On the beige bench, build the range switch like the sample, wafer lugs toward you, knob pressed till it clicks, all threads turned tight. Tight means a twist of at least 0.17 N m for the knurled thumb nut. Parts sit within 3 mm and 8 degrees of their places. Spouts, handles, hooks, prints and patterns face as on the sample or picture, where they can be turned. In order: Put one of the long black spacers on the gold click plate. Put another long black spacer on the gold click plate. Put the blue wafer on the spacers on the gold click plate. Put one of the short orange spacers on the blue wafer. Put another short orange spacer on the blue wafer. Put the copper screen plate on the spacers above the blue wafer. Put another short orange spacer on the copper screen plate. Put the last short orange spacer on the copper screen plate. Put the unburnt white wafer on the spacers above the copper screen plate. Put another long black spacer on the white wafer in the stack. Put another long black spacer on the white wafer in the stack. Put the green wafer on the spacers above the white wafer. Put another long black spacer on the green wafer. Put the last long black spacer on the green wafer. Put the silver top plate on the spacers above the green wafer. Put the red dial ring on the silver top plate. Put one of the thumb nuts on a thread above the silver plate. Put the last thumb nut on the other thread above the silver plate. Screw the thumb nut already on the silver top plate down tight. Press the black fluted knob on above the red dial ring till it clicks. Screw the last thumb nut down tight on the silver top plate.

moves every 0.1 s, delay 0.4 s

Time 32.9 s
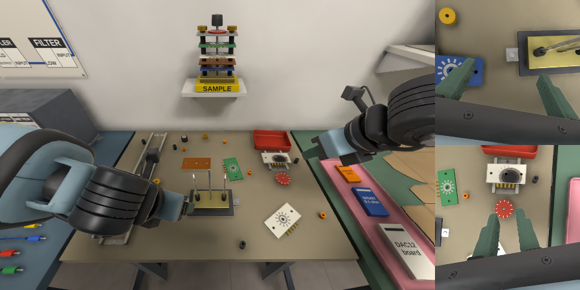C543 R559571321487586549596500527024e633524256 L466595300507591541598503478100e388525281 E500543

L490511501
L499508500
Le501497501
hold
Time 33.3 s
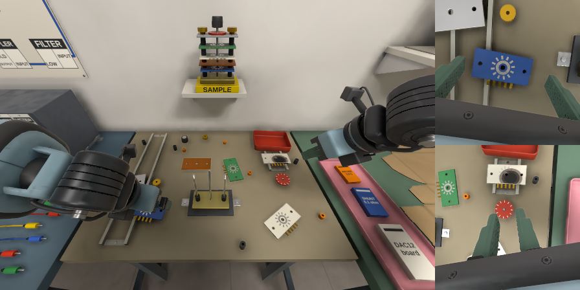C543 R559572321487586549596500527024e633524256 L451597301490594534598514488110e382525276 E500543

L500499500
L500500500
L500503500501500500500
L500508500
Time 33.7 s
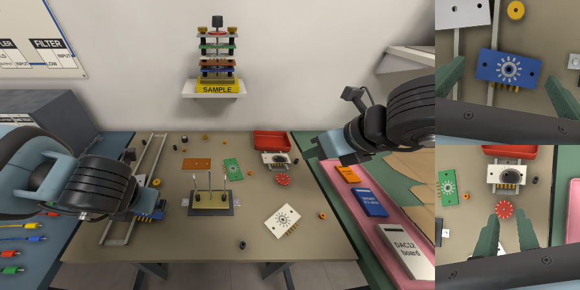C543 R559572320487586549596500527024e633524256 L450599301488593534598516489110e383526277 E500543

L500512500502500500500
L500514500502500501500
L500512499
L500508500
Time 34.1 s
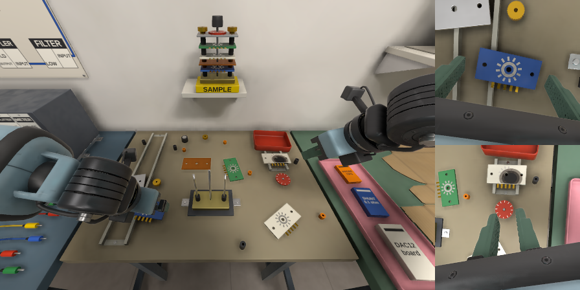C543 R559572320487586549596500527024e633524256 L450601301488593534598516489110e383526277 E500543

L500504500
hold
hold
L500502500500500500460
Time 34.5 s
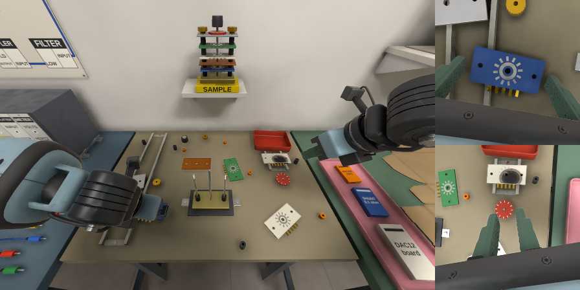C543 R559572320487586549596500527024e633524256 L450605301487592536598517489110e384529278 E500543

L500501500500500500460
L500501500500500501460
L500500500500500501460
L500501500500500500490
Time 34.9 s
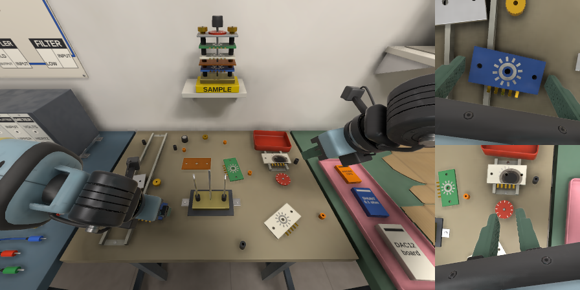C543 R559572320487586549596500527024e633524256 L450606301488592536598517489110e384530278 E500543

L500501500500500500490
L500501500499500500490
hold
hold
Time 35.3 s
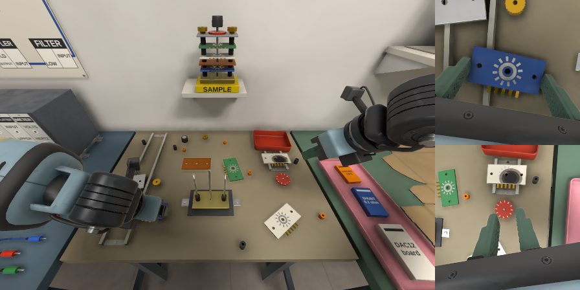C543 R559572320487586549596500527024e633524256 L450606301488592537598517489097e384530279 E500543

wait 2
R497503502500496500505 L500495500
R493507504499491500500 L500487500
R486514506499483500500 L500475500e497482494
R480520509500476500500 L499464500
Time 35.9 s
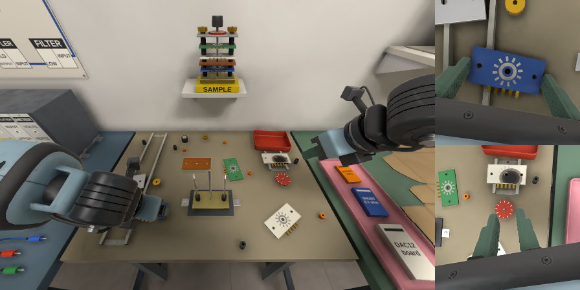C543 R559572320487586549596500527024e633524256 L450606301488593536598517489097e384530278 E500543

R476524510500471501500 L500455500
R475526511499468501500e490508517 L501451500
R475526511500467500500 L508451500500499499500
R474526510500467500500 L518455500500498496500e510474497
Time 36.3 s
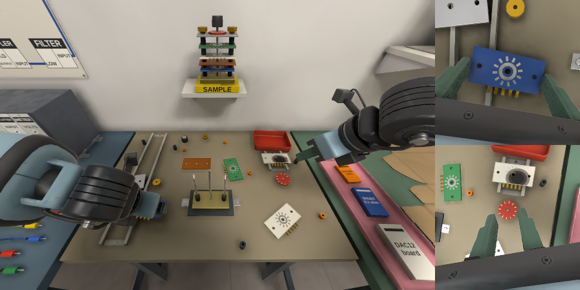C543 R555576323478587545590500544029e632527259 L450598301488593536598517489097e383524276 E500543

R472527510500468500500 L533466499499498493500e520477506
R470526511500471500500 L544476499499497491500e528481513
R469523510500479500500 L550483499499496491500
R471517508500487501500 L551485498499496493500
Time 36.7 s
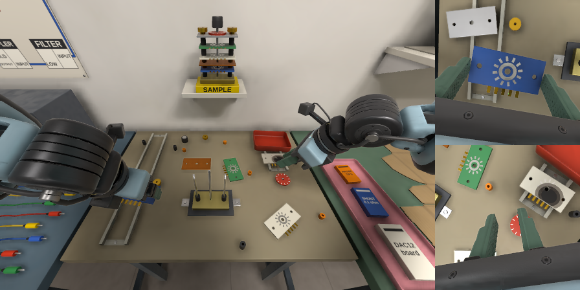C543 R546585327462587532565500576029e628530265 L451580301489593536598516490097e382516273 E500543

R478510506 L551486497500497495500
R486505503501499500500 L550487498500497497500
R493502502 L544494498500497499500e544488512
L536501499500497499500e538493509
